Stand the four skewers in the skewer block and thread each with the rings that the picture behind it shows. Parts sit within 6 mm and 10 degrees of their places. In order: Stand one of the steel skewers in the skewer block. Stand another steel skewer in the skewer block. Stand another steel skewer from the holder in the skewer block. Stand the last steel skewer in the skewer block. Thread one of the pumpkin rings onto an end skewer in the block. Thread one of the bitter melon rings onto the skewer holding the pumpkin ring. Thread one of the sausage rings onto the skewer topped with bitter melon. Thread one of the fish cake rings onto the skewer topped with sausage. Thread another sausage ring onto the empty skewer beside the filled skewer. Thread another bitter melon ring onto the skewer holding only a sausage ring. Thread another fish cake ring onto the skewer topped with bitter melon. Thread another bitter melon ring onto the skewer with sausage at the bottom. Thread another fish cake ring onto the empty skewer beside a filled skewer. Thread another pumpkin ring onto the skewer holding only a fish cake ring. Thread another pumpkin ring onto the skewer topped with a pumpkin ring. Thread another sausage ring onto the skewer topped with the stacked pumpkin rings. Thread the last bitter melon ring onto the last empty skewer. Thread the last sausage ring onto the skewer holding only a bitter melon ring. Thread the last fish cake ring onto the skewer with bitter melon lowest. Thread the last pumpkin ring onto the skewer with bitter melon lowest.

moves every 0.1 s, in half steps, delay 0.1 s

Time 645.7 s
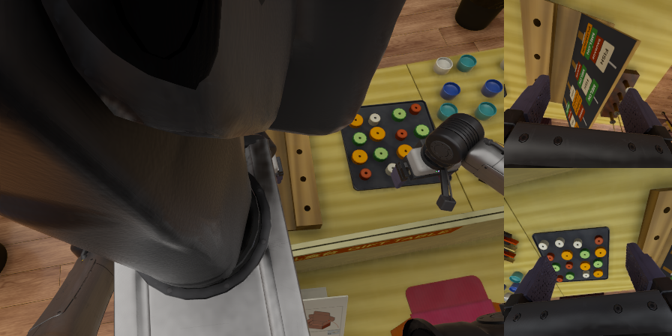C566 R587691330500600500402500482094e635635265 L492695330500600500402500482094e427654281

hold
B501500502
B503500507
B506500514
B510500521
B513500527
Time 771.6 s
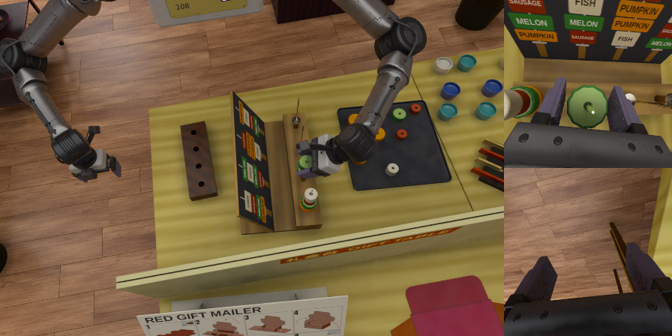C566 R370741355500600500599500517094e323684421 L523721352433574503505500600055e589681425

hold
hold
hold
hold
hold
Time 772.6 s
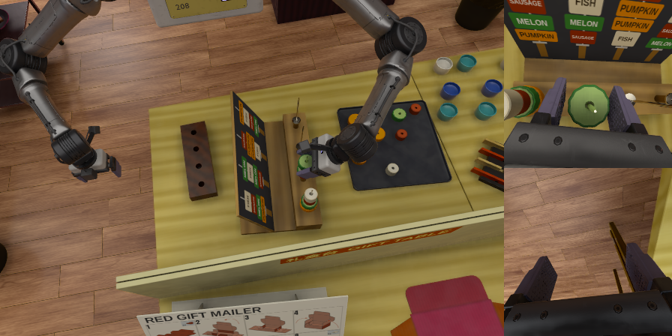C566 R370741355500600500599500517094e323684421 L523721352433574503505500600055e589681425

hold
hold
L526498499
L553496497
L580496499
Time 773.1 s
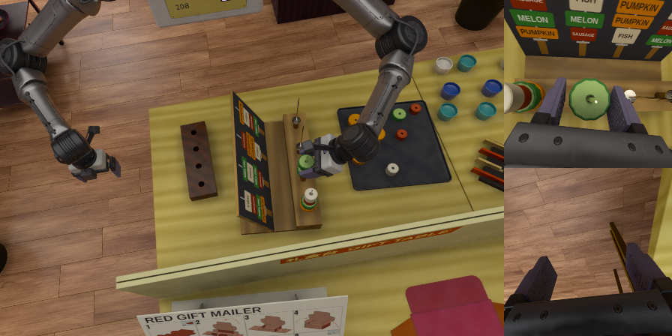C566 R370740355500600500599500517094e323684421 L528720352433574503505500600055e590680426

L595500501500498500500
L602510505500490500500
L600524511500480500488
L596534515500476500500e524484545
L595540517501476498500
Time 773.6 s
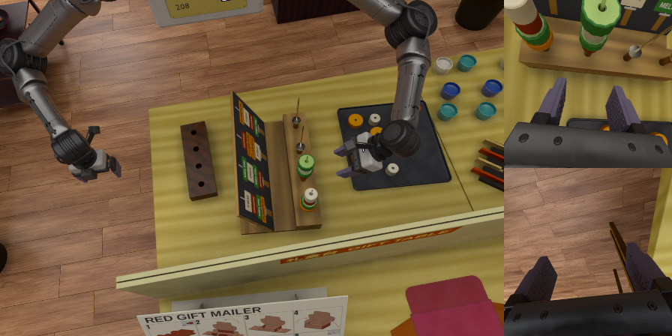C566 R370741355500600500599500517094e323684421 L554724354433574495493500600055e597676436

L595540517501476498500
L594540519500474500500
L594540519500474500500
L591542520500476500500
L590544517500476500500
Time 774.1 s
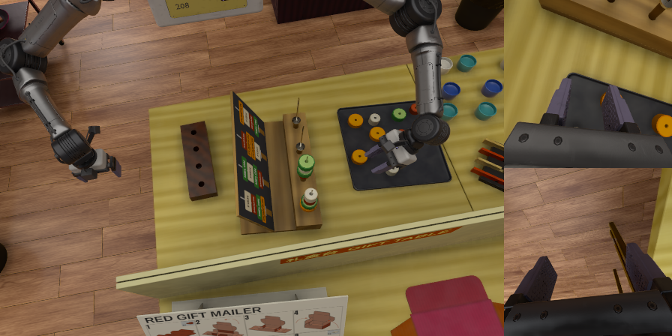C566 R370741355500600500599500517094e323684421 L580735359436574480470500595043e600675445

L586546516500478500500
L564546513500480500500
L538544507501482498500
L515526502501488498500
L504508500
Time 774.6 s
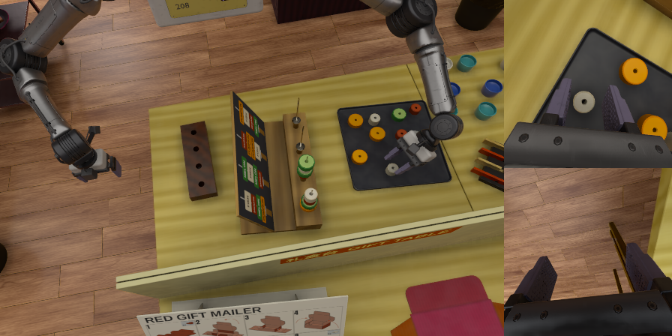C566 R370741355500600500599500517094e323684421 L594746362440574470454499589043e598679447

hold
hold
hold
hold
L498500499
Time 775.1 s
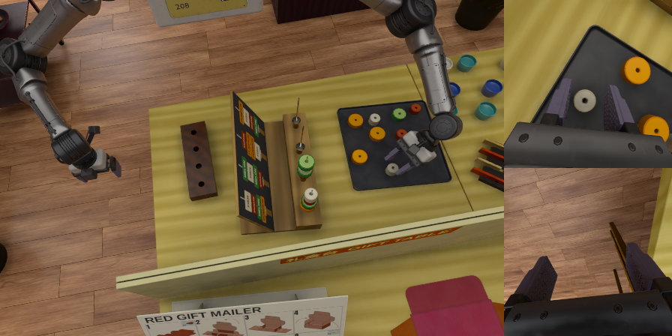C566 R370741355500600500599500517094e323684421 L595746362441575470454500589043e598679447

hold
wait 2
L500516500
L500534500500500500496
L498540499
L498536499
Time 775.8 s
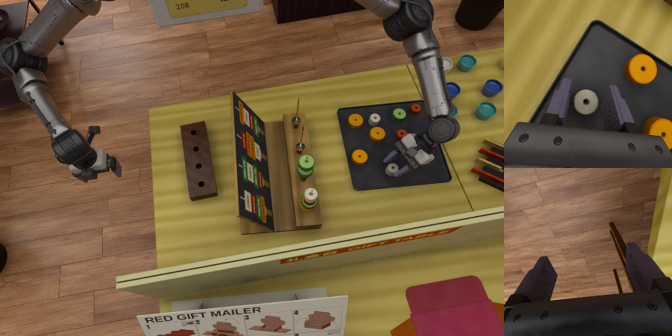C566 R370741355500600500599500517094e323684421 L594752362440574470454499589043e596682445

L500522500
L502508501498500499500
hold
hold
hold
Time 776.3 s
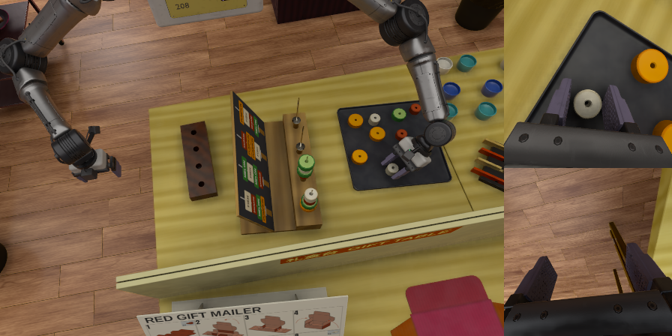C566 R370741355500600500599500517094e323684421 L595755362441574469454500589039e595683444

L498500499500500500485
hold
L500500500
hold
hold
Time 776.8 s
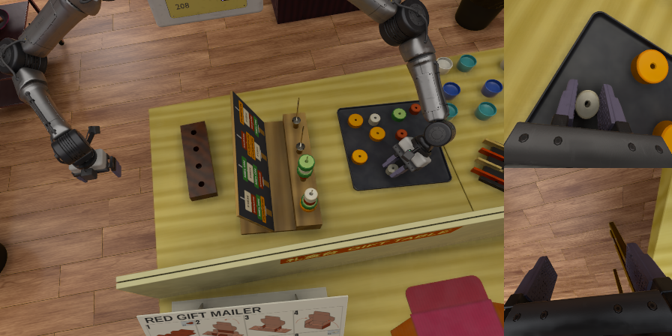C566 R370741355500600500599500517094e323684421 L594755362441574469454500589028e595683444

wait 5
L502500501
hold
hold
hold
L500474500500502500500
L496446500500506500500e523466512
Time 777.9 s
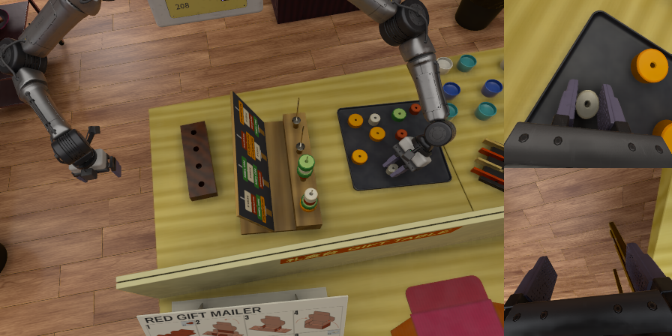C566 R370741355500600500599500517094e323684421 L594753362441574469455500589028e596682445

L482422503500510500500
L463412508502512501500
L436418513502514501500
L419430514499514502500
L411436516499512502500
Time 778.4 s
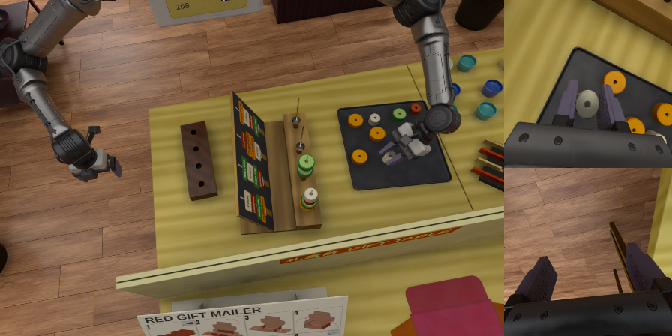C566 R370741355500600500599500517094e323684421 L582732364438575476465500593028e603670452

L411436516499512502500
L411438516501512503500
L412438515502512501500
L410438514500512500500
L412438515499514502500
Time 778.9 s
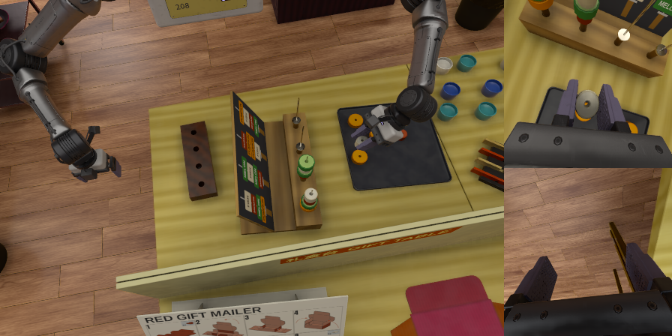C566 R370741355500600500599500517094e323684421 L558715369436575483475500597028e605664455

L412438515499512502500
L412438515500512500500e499492478
L408444517500512500500
L406452516502512501500
L411468516501512503500
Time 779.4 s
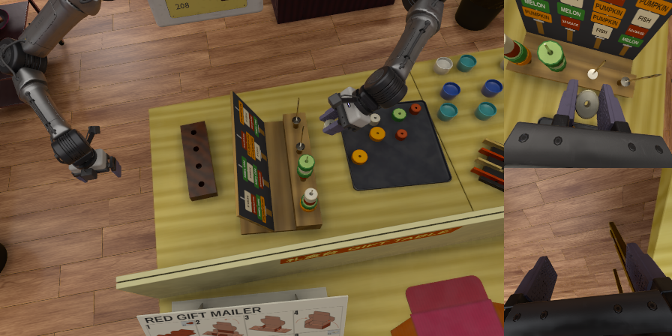C566 R370741355500600500599500517094e323684421 L533700373434575491486500599028e604664448

L422486514499512502500
L448508509
L475522503500502500500
L493518503
L500508500
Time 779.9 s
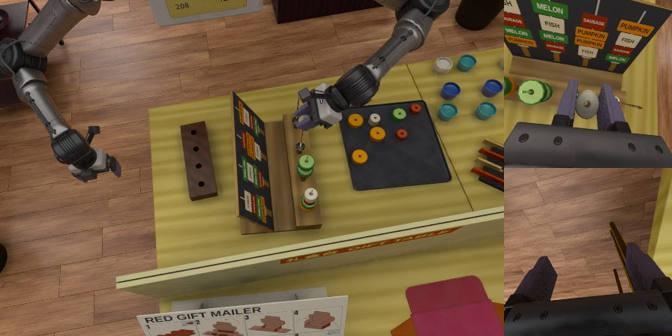C566 R370741355500600500599500517094e323684421 L521701375433574494491500600028e602669443

hold
hold
L499504502
L499508502
L499514502
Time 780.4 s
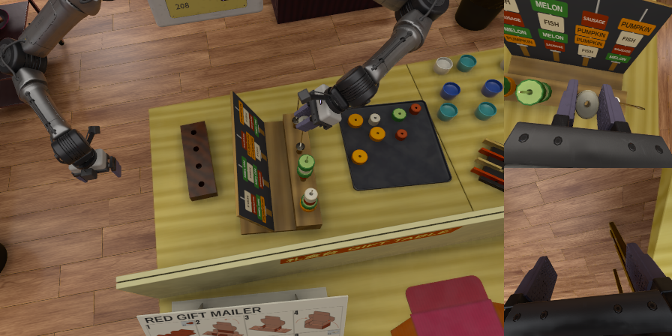C566 R370741355500600500599500517094e323684421 L521702375433574494491500600028e601670443

L498522499
L500536500
L500550500
L500562500
L500568500
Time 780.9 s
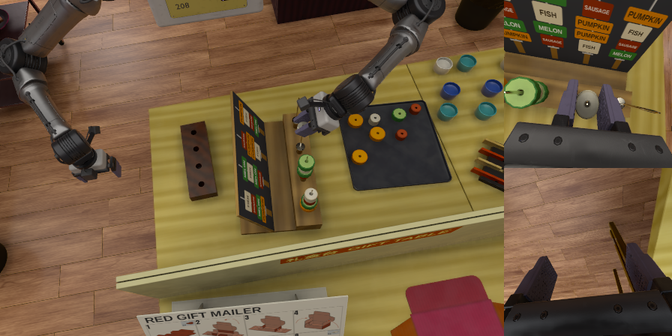C566 R370741355500600500599500517094e323684421 L521712375433574494491500600028e600674444

L499570502
L499568502
L500568500
L502566501
L499552502
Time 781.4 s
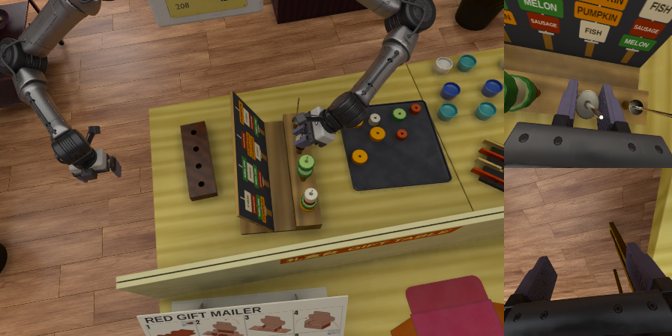C566 R370741355500600500599500517094e323684421 L521729375433574494491500600028e597680445

L499534502501500498517
L500518500
hold
hold
L500500500
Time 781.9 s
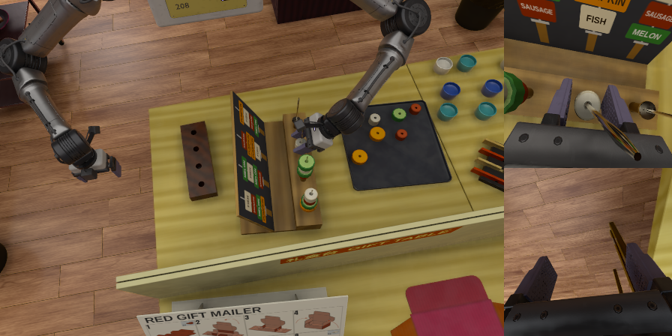C566 R370741355500600500599500517094e323684421 L521733375433574495491500600045e596682445

hold
hold
hold
hold
hold
hold
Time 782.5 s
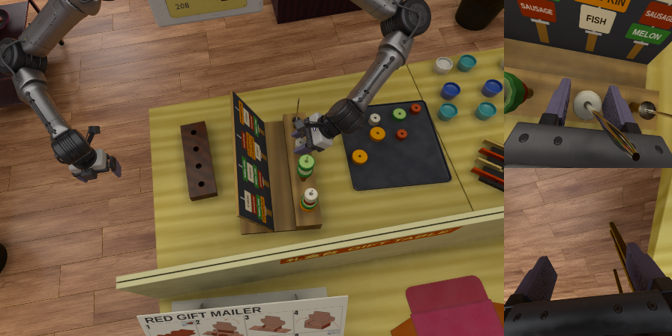C566 R370741355500600500599500517094e323684421 L521733375434574495491500600045e596682445

hold
hold
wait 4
L522498502
L549496504
L576494506
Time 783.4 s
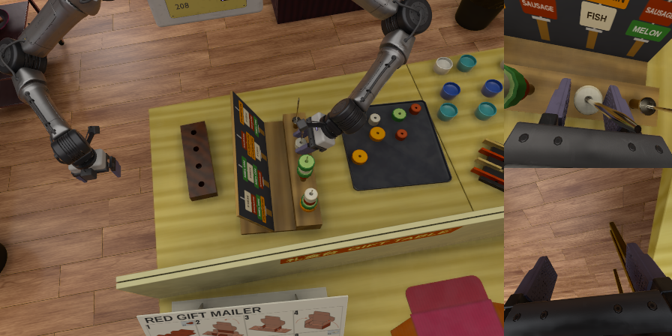C566 R370740355500600500599500517094e323684421 L526733376433574494491500600045e597680447

L590496505
L597504502
L596514499500500500513
L593524497e510484511
L592530495
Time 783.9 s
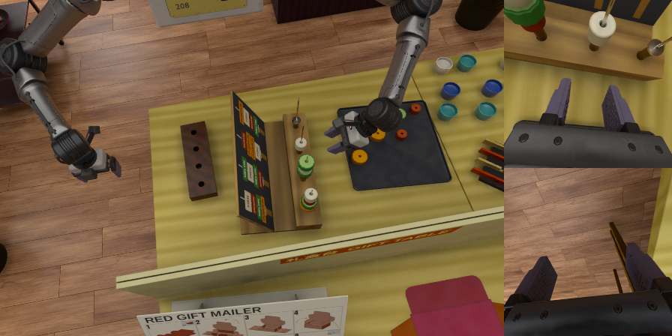C566 R370741355500600500599500517094e323684421 L551735376433574494491500600045e602673453

L590534493
L585538495
L560540497
L536538498
L514524499
